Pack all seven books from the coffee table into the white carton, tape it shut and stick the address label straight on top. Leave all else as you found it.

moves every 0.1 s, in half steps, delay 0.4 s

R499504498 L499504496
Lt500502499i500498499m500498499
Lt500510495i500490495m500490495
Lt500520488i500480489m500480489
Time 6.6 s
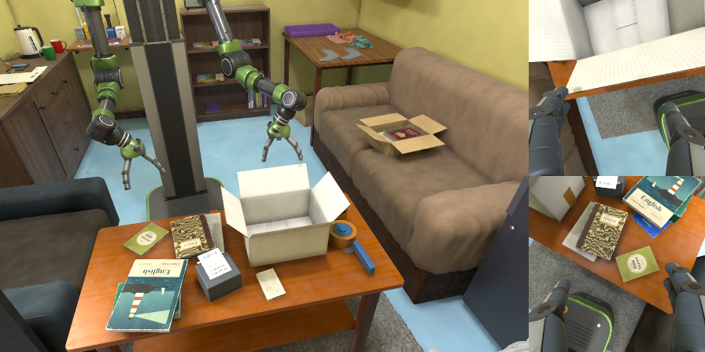C535 R384681504532588464429497430126t500425646i512574647m488574647e334616590 L515676529512598485402514511126t500575645i512426647m488426647e469605595

L502506493t500523484i500476485m500476485
Lt500518486i500481486m500481486
hold
Li500496496m500496496
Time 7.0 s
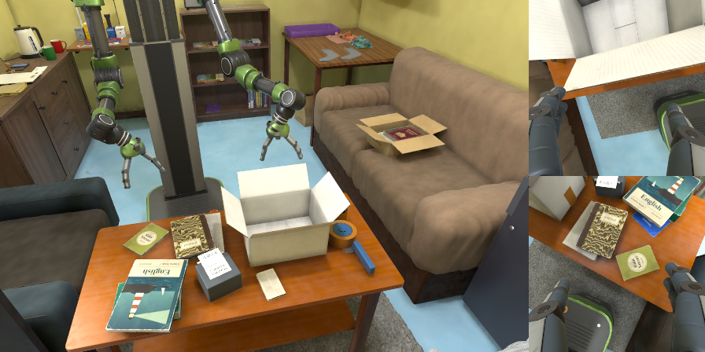C535 R384681505532587464429497430126t500425646i512574647m488574647e334616591 L515676530512598484402514511126t500581642i512420644m488420644e469605595

R498504499
hold
Rt500498499i500503499m500503499
Rt500490495i500510495m500510495 Li500499499m500499499
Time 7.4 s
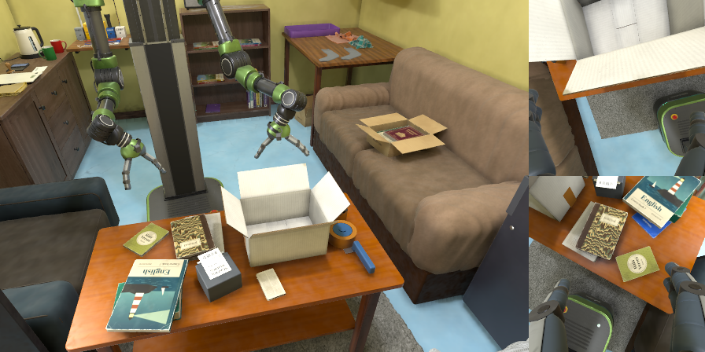C535 R385681504532588464429497430126t500425646i512574647m488574647e334616590 L515676529512598484402514511126t500602627i512399629m488399629e469605595

Rt500480488i500520489m500520489
Rt500476484i500524485m500524485
Rt500482486i500519486m500519486
hold
hold
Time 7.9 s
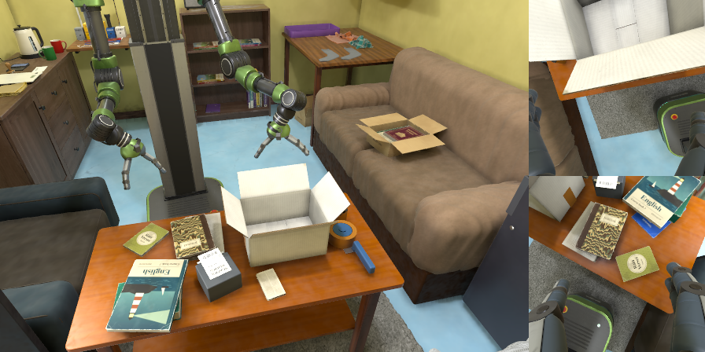C535 R384681504532587464429497430126t500422644i512577645m488577645e334616590 L515676529512598484402514511126t500602627i512399629m488399629e469605595

hold
R502502499t500501501i500499501m500499501 L501502498499502498500t500499501i500501501m500501501
R515488510502508499500t500506504i500494504m500494504 L498494501496514491500t500490507i500510506m500510506
R531472523502518501500 L496484507489528482500t500487509i500513508m500513508
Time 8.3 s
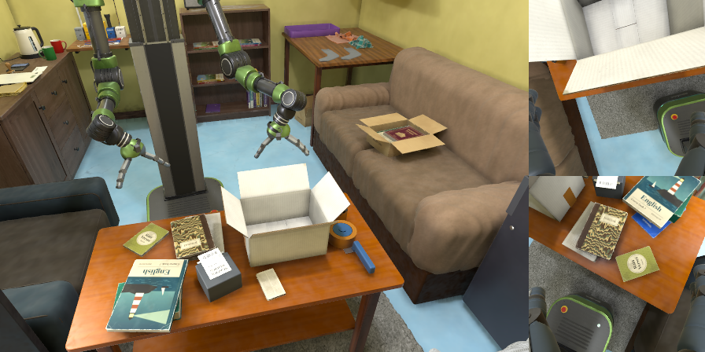C535 R384681504532587464429497430126t500398628i512601630m488601630e334616590 L515676529512598484402514511126t500602627i512399629m488399629e469605595

R552450540502530501500t500505503i500495503m500495503 L491472513480544472500t500488508i500512508m500512508
R566434555505538503500t500504502i500495502m500495502 L489462520476554465500t500490506i500511507m500511507
R577424562504542501500t500503502i500498501m500498501 L487456520473562460500t500488508i500513508m500513508
R579422564504544501500t500511507i500492505m500492505 L489454522475564459500t500490507i500513508m500513508
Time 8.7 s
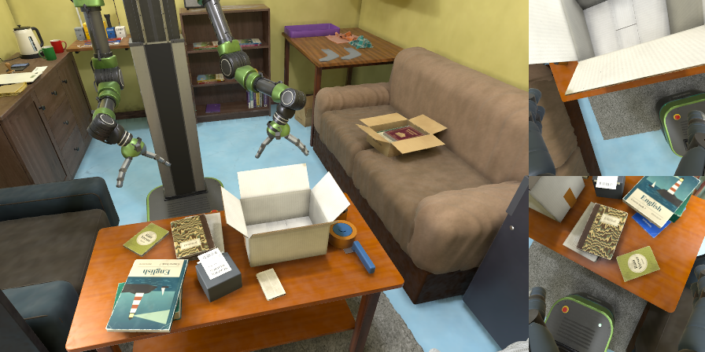C535 R386680505531588464427498431126t500402630i512598631m488598631e334616591 L515675529514597482402517515126t500597631i512405633m488405633e468606596

R581420563504544501500t500500501i500499501m500499501 L491454519477566459500t500491506i500511505m500511505
R580422561504544501500t500498499 L491456519480566458500t500489503i500511503m500511503
R573432555504538501500 L491456519482566457500t500487502i500510501m500510501
R557446545504532499500 L491456519484566457500t500487500i500513500m500513500
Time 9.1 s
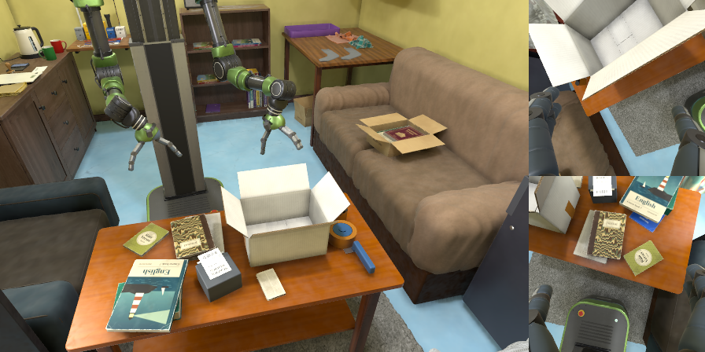C535 R397668514521589460414497449126t500407633i512593634m488593634e331616600 L514668532524590463417539539126t500582641i512419642m488419642e459612605

R536468526504520499500 L491456519489568457500t500488500i500512500m500512500
R516486512 L491456519493568456500t500489500i500512500m500512500
L493454519496568455500t500488500i500512500m500512500
L493454519498568455500t500489500i500512500m500512500
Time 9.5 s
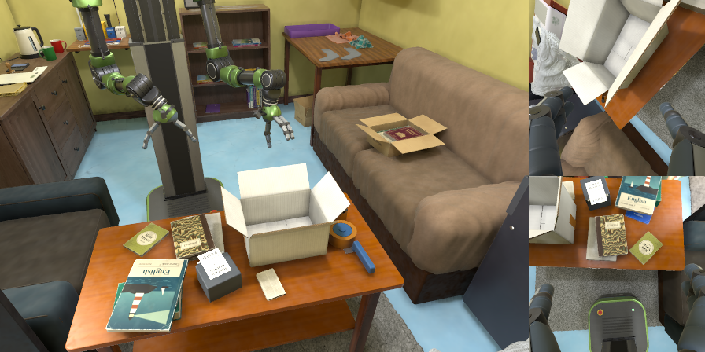C535 R409655524509590458404496471126t500407634i512592635m488592635e328616601 L512660536526577442449562560117t500568646i512434647m488434647e450615616

R499504496 L492454517500568454500t500489500i500512500m500512500
L492454517504566453500t500489500i500512500m500512500
L490454517508566452500t500490500i500505500m500505500
L492452517512564451500t500495500i500505500m500505500
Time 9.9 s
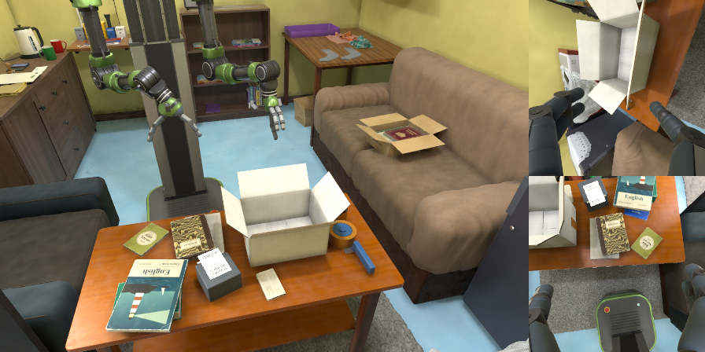C535 R412652527507591458403497477126t500407634i512592635m488592635e328616599 L511651539519568429492573568087t500553646i512449647m488449647e443616623

L490452517514564451500t500499500i500501500m500501500
L491452515516562450500t500493499i500507499m500507499
L490452515520560449500t500498500i500502500m500502500
L490452515524558448500t500493499i500506500m500506500
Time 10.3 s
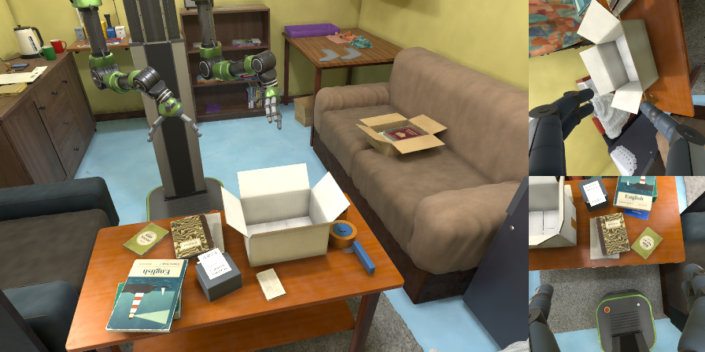C535 R413652527507591458403497477126t500407634i512592635m488592635e328616599 L509643542508566426538567564063t500540646i512460647m488460647e439617627

L490452515525556448500t500501500i500499500m500499500
L489450513527554445500t500502500
L489450513531550444500
L487450514533548444500
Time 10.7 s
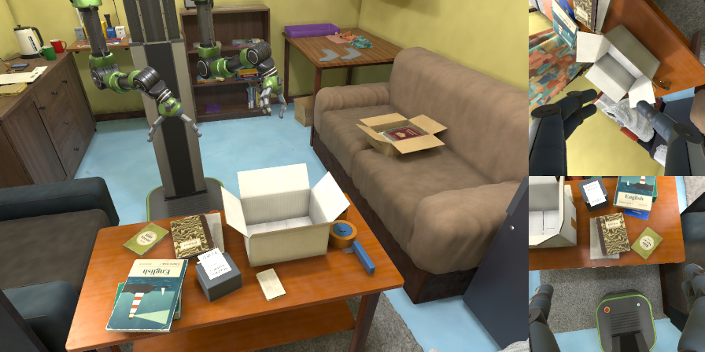C535 R413652527507591458403497477126t500407634i512592635m488592635e328616599 L508634546502572431576544548055t500536645i512465646m488465646e437616630

L487452514537546445500
L487452514539542444500
L487450514540540442500
L487450514542536441500
